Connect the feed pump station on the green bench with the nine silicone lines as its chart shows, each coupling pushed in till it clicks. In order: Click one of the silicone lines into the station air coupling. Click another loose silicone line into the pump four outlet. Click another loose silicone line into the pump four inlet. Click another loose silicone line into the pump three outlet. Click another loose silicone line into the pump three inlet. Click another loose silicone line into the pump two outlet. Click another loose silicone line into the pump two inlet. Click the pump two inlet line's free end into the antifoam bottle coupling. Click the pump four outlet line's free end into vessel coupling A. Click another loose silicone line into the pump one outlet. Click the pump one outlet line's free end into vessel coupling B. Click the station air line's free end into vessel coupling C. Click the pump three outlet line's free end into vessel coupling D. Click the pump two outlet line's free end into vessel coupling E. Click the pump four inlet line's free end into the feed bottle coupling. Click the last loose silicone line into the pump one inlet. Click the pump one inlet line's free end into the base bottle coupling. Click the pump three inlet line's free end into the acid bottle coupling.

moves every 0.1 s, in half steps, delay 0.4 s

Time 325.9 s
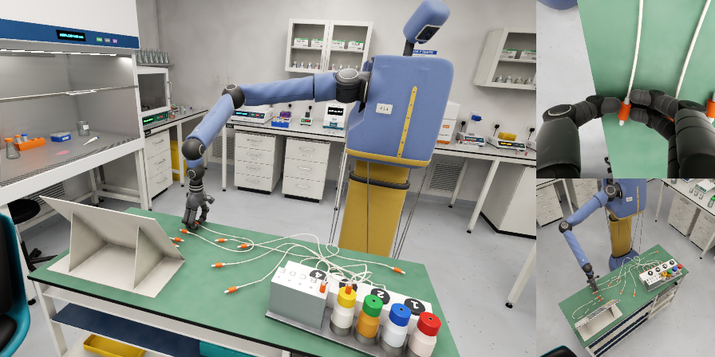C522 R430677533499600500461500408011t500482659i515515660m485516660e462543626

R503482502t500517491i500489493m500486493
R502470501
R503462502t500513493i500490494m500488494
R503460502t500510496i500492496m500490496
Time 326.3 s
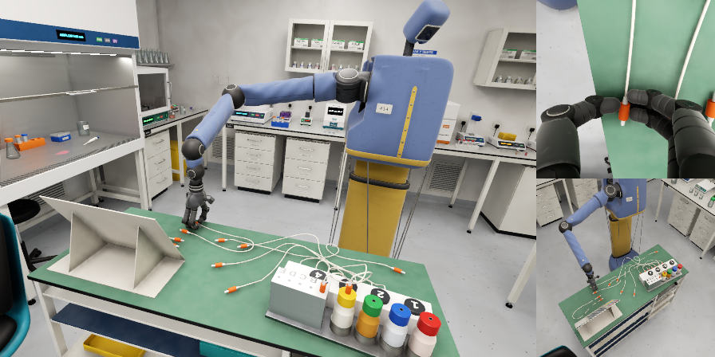C522 R430677533500600500461500408009t500482658i515511660m485515660e462543625

R504462500
R503474499t500510495
R502488501i500491495m500489495
hold
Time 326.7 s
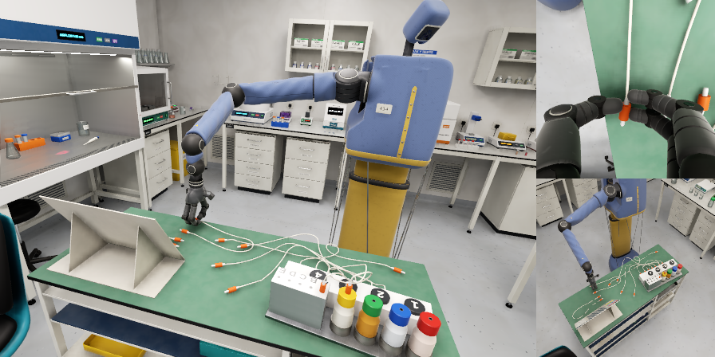C522 R430671533499600500461500408006t500485657i515512660m485515660e462541627

hold
R504478500500498500500
R507456497497496501500
R523430484493484503500
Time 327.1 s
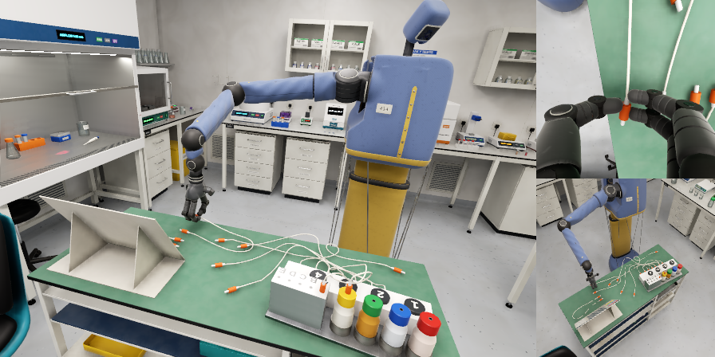C522 R430667533499600500461500408006t500485658i515512660m485515661e462539628

R541412470492472505500
R554402457491466506500t500511494i500491495m500489494
R560400451488464507500t500513493i500490495m500488494
R562400452488464507500t500515492i500488494m500486493e499476509
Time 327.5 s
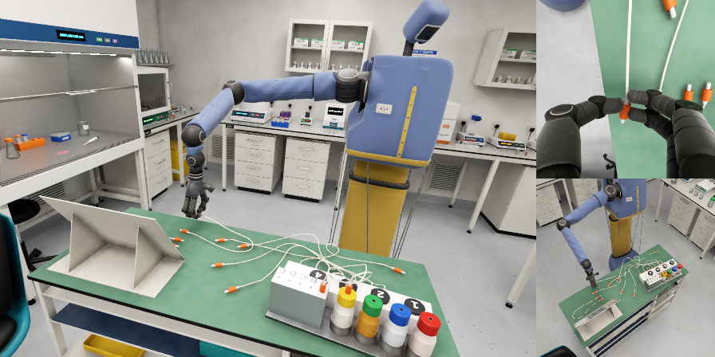C522 R431662532499600499463498407005t500485658i515511660m485514660e462538630

R559396453490464508500t500516490i500488493m500485492e498474506
R557392456491462511500
R555392459491464511500
R549390461491464511500
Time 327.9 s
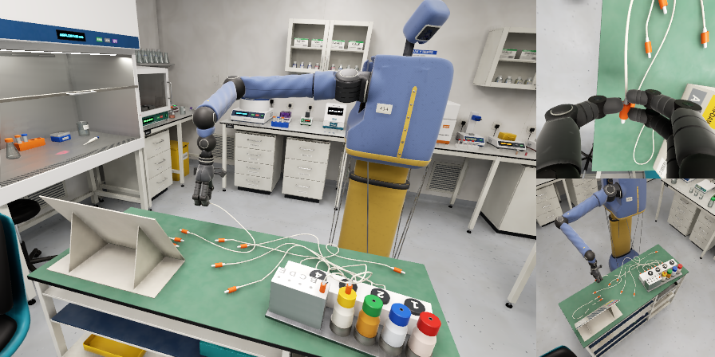C522 R442641522495599490488490401004t500485658i515510659m485514660e462533635

R542384458491464511500
R529384462492466512500
R517386466492468512500
R506402473492474512500
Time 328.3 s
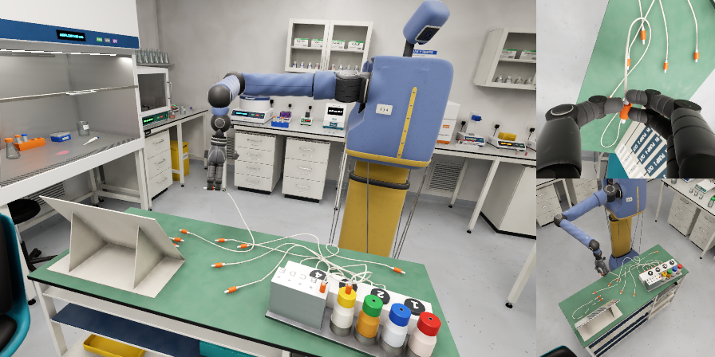C522 R452621514491598482513483402004t500485659i515509659m485514661e462528636

R498424482496480509500e498478496
R494436487497482508500
R493436486496484507500t500515491i500489494m500485493
R490436486496484509500t500512493i500492496m500488494
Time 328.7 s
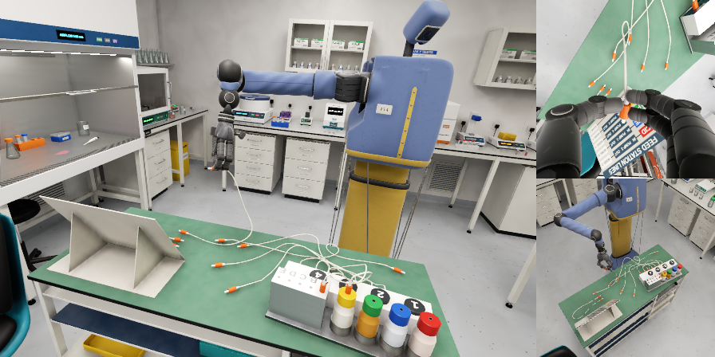C522 R458594504488595472541479411004t500485659i515509659m485514661e461524634

R486432489496482509500
R483430489496482509500
R476426494495480511500e506458513
R460414500493476515500e506462523
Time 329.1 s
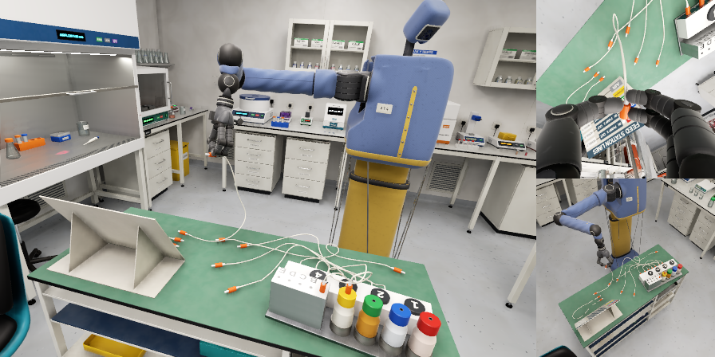C522 R456581500486594467554479418004t500485659i515509659m485514661e461520633

R436396506492470519500e507468533
R415388521490466522500t500513492i500490495m500487494e509478537
R406398532492466523500t500515491i500489494m500486493e509492541
R406412535493470522500t500516490i500488493m500484492e507500533
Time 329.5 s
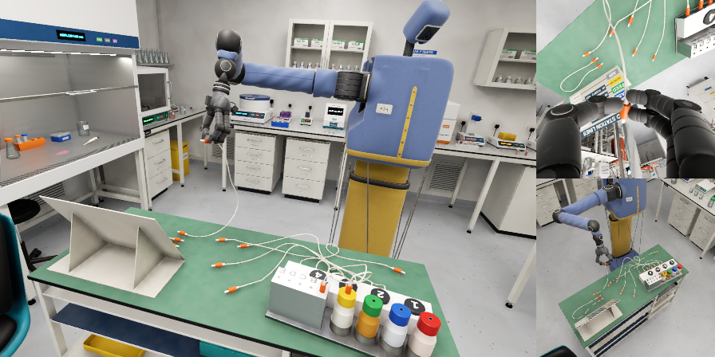C522 R451568498484592463565482426004t500485659i515509660m485514661e461514633

R414418530493474522500t500517489m500484491e505500525
R422416525495474523500e506490520
R438416522496476521500e505486515
R461422515495482518500e505480510
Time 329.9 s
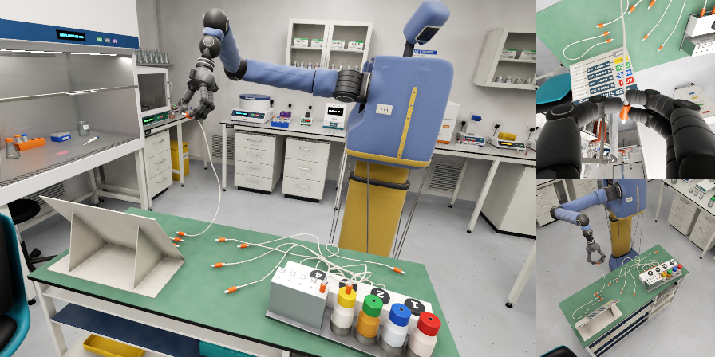C522 R433547503481587454583489445003t500485659i515508659m485514661e463509640

R481434511496488514500e505480508
R488436507497488512500e504478505
R490432508497488512500t500514492i500491495m500486493e503476502
R493440507498490511500t500512493i500492496m500487494e503476502
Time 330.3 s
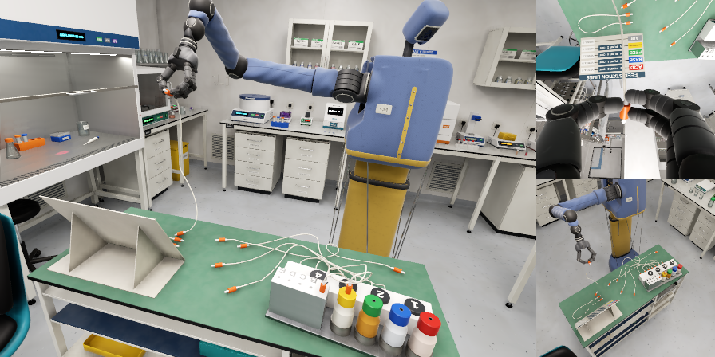C522 R416530508479582447593500462003t500485659i515508659m485514661e464507644

R494448506498494506500t500513492m500487493e504472500
R495456504e504472498
R501470503m500487493e504476498
R504480500
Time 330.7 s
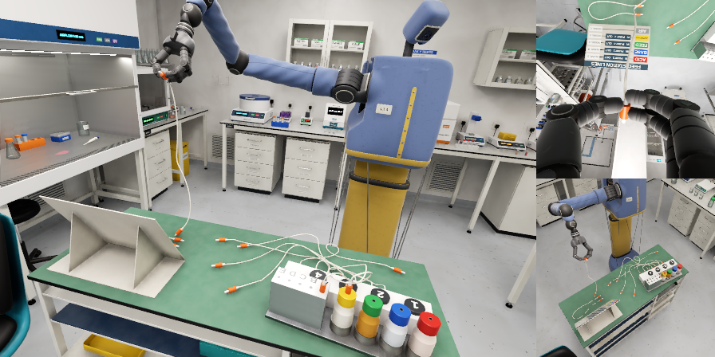C522 R413517509477579444595507471003t500485659i515508659m485514661e465502645

R510488499
R517494492502500501500
R526496486
R533496478503498499500
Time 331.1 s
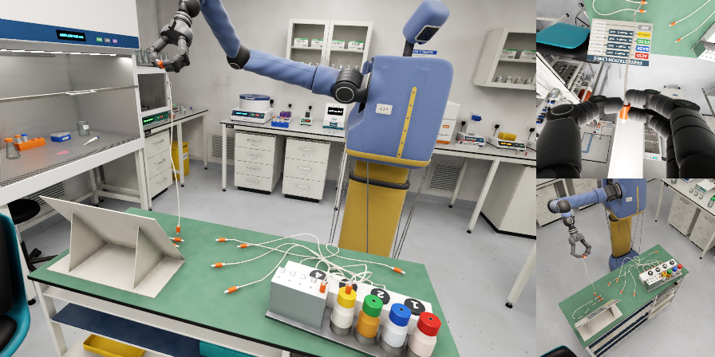C522 R412510509477579443596508472003t500485659i515508660m485514661e466495645

R541496474503496499500
R548496469506496499500
R556496465506496499500
R563494458504496498500e502470475
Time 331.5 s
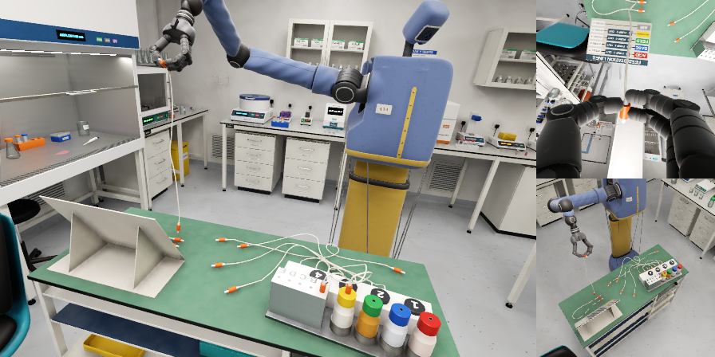C522 R415509507477579443596508473003t500485659i515508660m485514661e466494644

R569496452505496496500
R576496449507496497500i500491495
R583498442507494497500i500492495e505458456
R592496436507492497500e512442453
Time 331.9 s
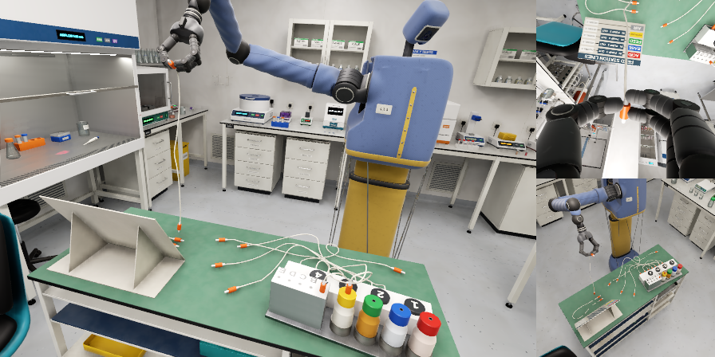C522 R425509499479581446597509476003t500485659i515508660m485514661e466489639

R600494431508492498500t500514491i500491495m500486493e518430447
R602496430509494497500t500516490i500489494m500485492e519434438
R601494429508494495500t500515490i500490494e517444433
R592496436507494497500t500516490e516458434
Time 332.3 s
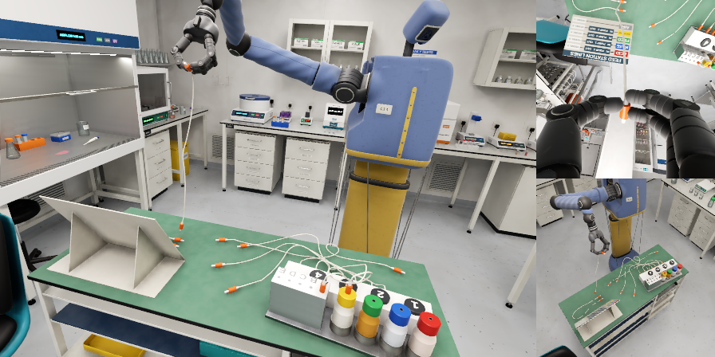C522 R441510487482584449597508479003t500485659i515508660m485514661e467480631

R583498442507494497500t500517489i500488493m500483491e517464437
R576496449507494497500e516470439
R568496454505494496500t500516490i500489494m500484492e514474445
R562496459504496498500t500515491i500491495m500486493e522466455
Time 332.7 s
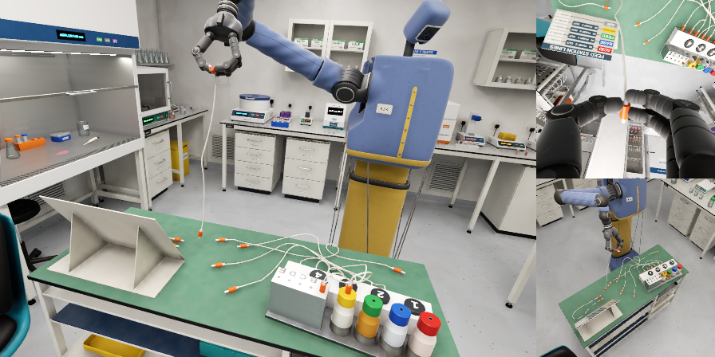C522 R459509473485587453598508483003t500485659i515508660m485514661e471464617

R556496465504496498500t500514492e526460464
R550494471503496499500t500513492i500492495m500487493e522470466
R541494474503498499500t500515491i500490494m500485492e512484470
R533500478501498498500t500514492i500491495m500486493e507494471
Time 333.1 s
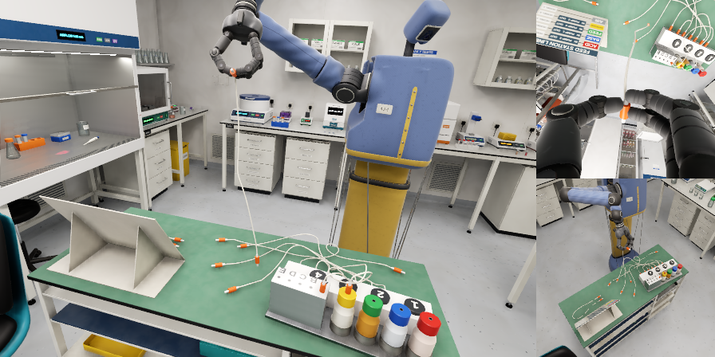C522 R477510460489590458599506488003t500485660i515508660m485514662e476455603

R524504485501498498500t500513492m500487493
R519510493
R511520498
R507530500
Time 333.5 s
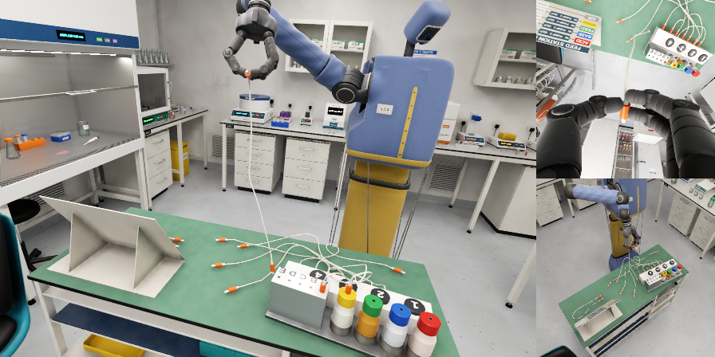C522 R485509454490591460599506490003t500485660i515508660m485514662e481448595

R507540500506498499500
R512548500511498498500
R524558504514500497500e502508468
R537564510517500496500e506504466
